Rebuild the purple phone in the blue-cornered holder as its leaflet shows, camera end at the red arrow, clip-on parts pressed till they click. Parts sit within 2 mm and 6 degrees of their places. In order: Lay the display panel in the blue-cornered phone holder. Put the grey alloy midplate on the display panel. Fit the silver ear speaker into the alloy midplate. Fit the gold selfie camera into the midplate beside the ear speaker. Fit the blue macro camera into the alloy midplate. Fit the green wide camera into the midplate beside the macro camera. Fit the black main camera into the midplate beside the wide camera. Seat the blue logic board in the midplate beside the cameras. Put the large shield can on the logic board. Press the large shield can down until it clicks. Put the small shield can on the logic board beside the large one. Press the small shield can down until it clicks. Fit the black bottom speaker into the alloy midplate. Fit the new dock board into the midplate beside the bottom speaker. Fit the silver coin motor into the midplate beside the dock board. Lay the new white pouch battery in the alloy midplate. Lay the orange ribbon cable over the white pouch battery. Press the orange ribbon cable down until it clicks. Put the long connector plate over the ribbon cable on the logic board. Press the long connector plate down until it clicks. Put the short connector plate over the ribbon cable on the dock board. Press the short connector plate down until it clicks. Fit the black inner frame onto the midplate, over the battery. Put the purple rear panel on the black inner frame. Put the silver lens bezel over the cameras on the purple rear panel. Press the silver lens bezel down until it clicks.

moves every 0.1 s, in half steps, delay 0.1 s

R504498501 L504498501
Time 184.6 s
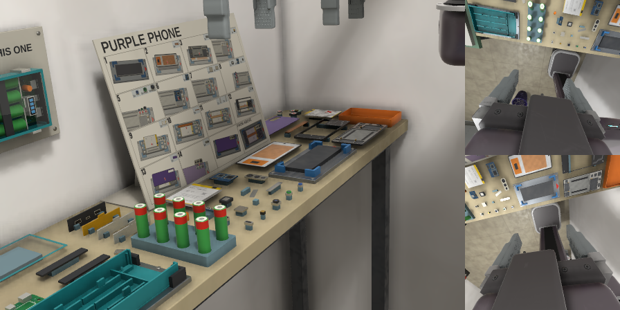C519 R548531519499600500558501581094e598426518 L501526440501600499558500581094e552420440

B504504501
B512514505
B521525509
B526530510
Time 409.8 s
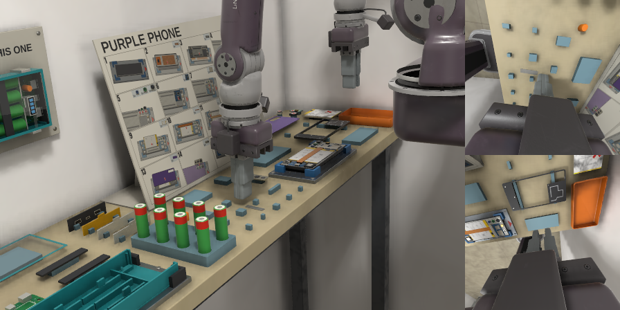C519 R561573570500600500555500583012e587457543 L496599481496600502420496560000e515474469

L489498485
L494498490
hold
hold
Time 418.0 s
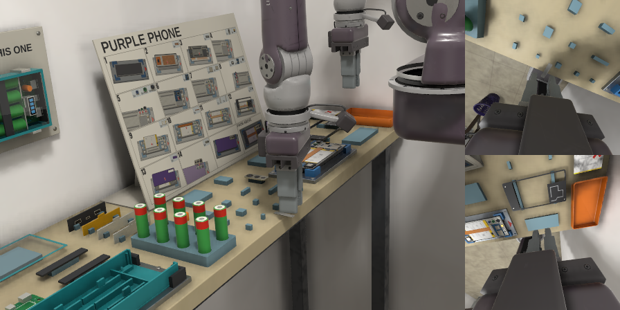C519 R561573570500600500555500583012e587457543 L516599464500600501537499593023e524472459

L509500496498534500500
L505498495500528500500
L505498497500518500500
L502500499500510500500
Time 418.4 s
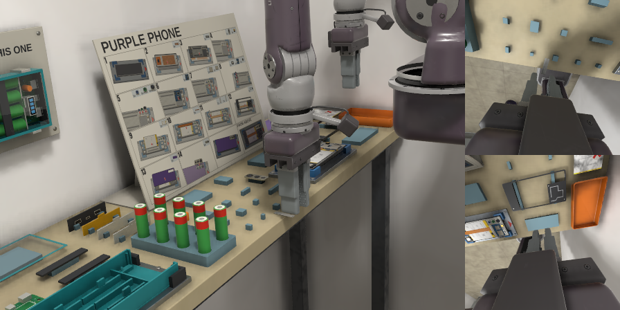C519 R560573570500600500555500583012e587457543 L517599463500600500558500582023e525472459

hold
L500498498
hold
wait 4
L502506499500500500493
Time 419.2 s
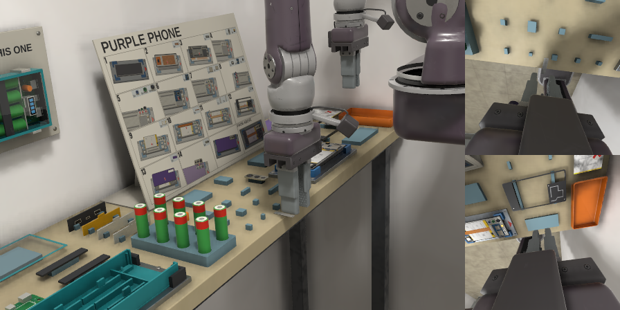C519 R560573570500600500555500583012e587457543 L517599463500600500560500580023e525472459

L502514499
L500514500
L500512500
L502510500
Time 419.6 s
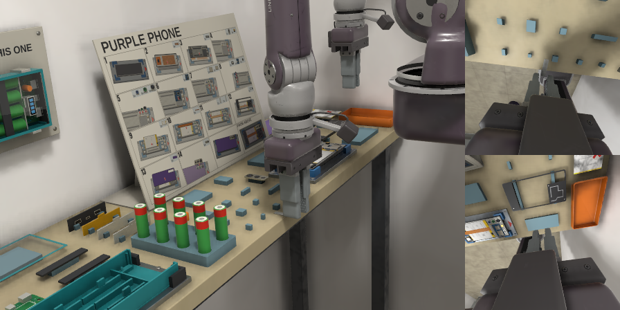C519 R560573570500600500555500583012e587457543 L517601464500600500560500580016e525474459

L502506500
hold
hold
L500498498
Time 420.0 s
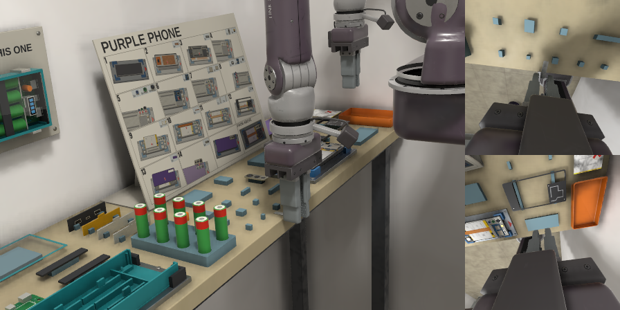C519 R560573570500600500555500583012e587457543 L518603464500600500560500580016e525476459

L500498498500500502491
hold
hold
hold
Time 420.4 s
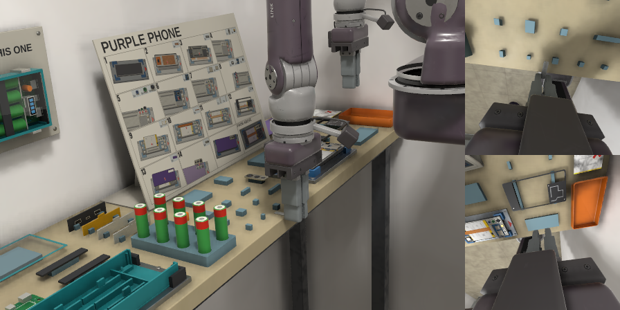C519 R560573570500600500555500583012e587457543 L517603464500600500560500580008e526476459

hold
L500500498500500500497
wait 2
L502490499
L502478499
L502464499
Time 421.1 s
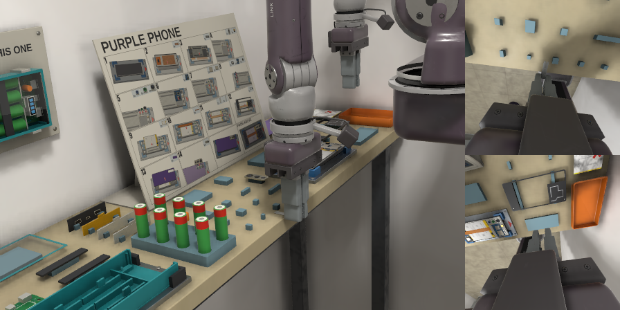C519 R560573570500600500555500583012e587457543 L517602464500600500560500580008e526475459

L502456500
L505464512
L508478527
L514490551500498498500
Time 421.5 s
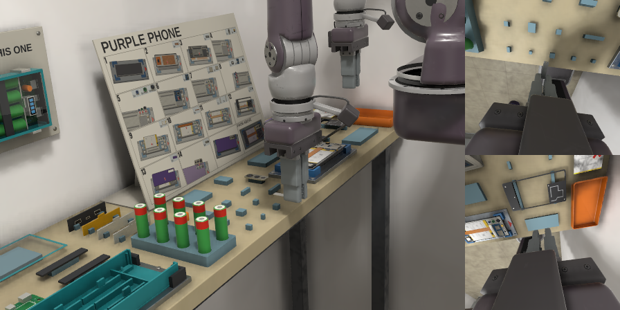C519 R560573570500600500555500583012e587457543 L518594465499600500560501580008e527467459

L519498573
L521500588502498500500
L523498590502496500500
L521500571
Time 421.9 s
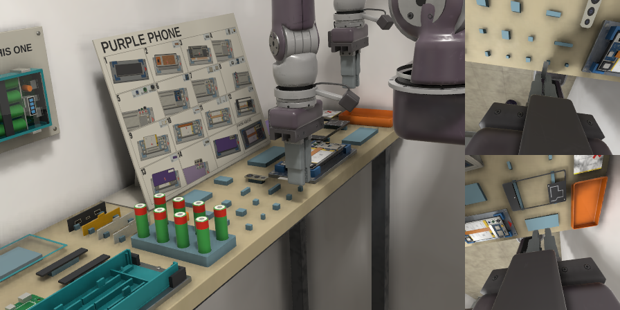C519 R560573570500600500555500583012e587457543 L521593480500600499559501581008e529466473

L516502551
L512502542
L512502542502498499500
L517504554
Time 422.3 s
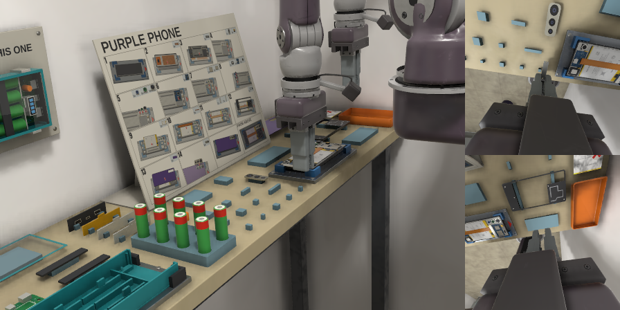C519 R561573570500600500555500583012e587457543 L524593494499600499558501582008e532466484

L520506567502498499500
L517508562
L513506547502498500500
L510504527
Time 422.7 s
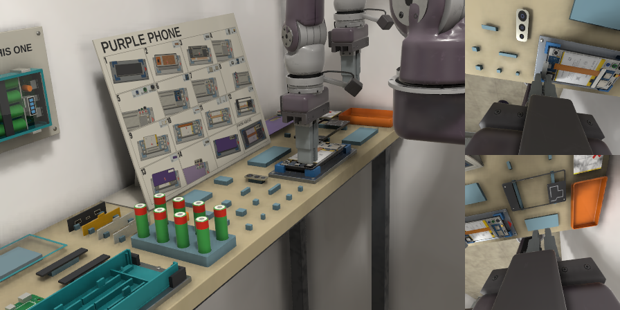C519 R561573570500600500555500583012e587457543 L528594507500600500556501583008e536469491

L505502512
L501500504500500498500
hold
hold
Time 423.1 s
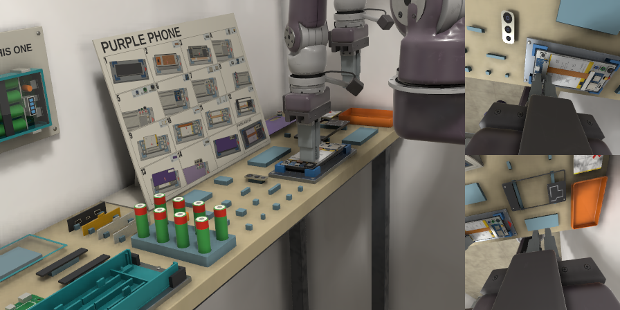C519 R561573570500600500555500583012e587457543 L529595512500600500555500583008e538470493

hold
L501498496
hold
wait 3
L500502498
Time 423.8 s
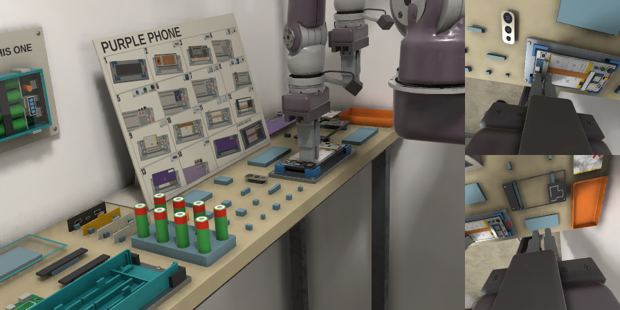C519 R561573570500600500555500583012e587457543 L529595511500600500555500583008e538470493

L500506498
L500506498
L500504498
hold
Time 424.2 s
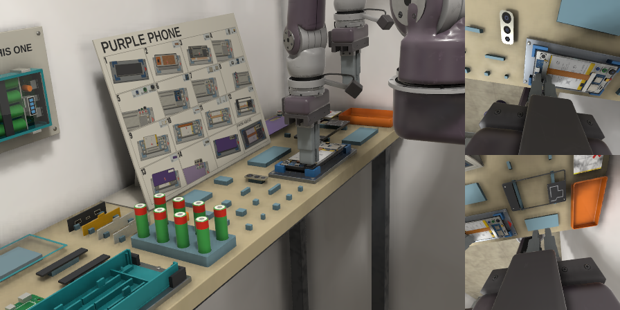C519 R561573570500600500555500583012e587457543 L529596511500600500555500583008e537471494

L500500498500500500504
hold
hold
hold
hold
